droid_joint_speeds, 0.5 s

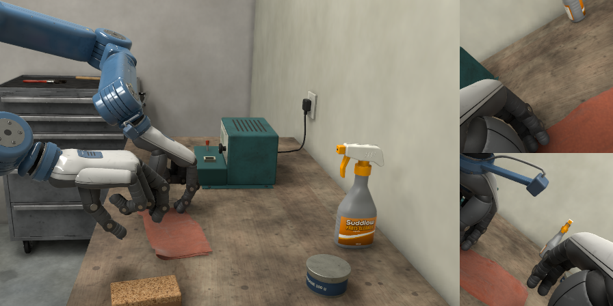R joints 22 42 -48 135 5 -65 48, 616 -75 87, 37 17 -91, 86 32 41, 50, tips 21 30 177, 34 102 178, 9 102 178, -14 57 94, -30 55 84. L joints 72 41 -95 119 35 -89 105, 661 141 23, -2 -4 -100, -93 -38 4, 28, tips 20 -35 179, 34 -84 179, 10 -84 178, -14 -57 94, -31 -56 85. Torso joints 468. Camera 762 -856 469, 3 95 -30, 100 -2 4

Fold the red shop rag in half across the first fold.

[0.00, 0.00, 0.00, 0.00, 0.00, 0.00, 0.00, 0.63, 0.000, 0.000, 0.000, 0.000, 0.000, 0.000, 0.000, 0.000, 0.000, 0.000, 0.000, 0.000, 0.000, 0.000, 0.000, 0.00, 0.00, 0.00, 0.00, 0.00, 0.00, 0.00, 0.64, -0.004, 0.032, -0.001, 0.000, 0.000, 0.000, 0.000, 0.000, 0.000, 0.000, 0.000, 0.000, 0.000, 0.000, 0.000, 0.000]
